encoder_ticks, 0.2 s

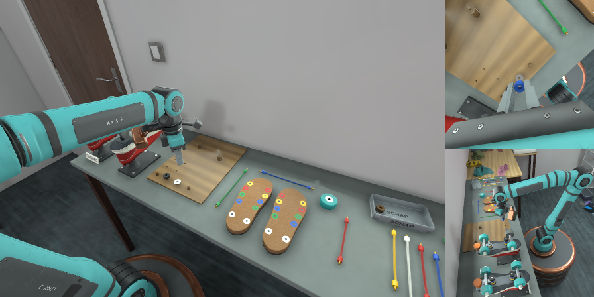R joints 10 -22 123 0 79 -143, 418 -67 927, 0 -1 -100, -73 -68 1, 20. Camera -88 -463 1413, 74 33 -59, 37 -93 -5
2167,1793,3447,2043,2952,418,20

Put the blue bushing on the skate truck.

2089,1814,3376,2049,3001,399,0
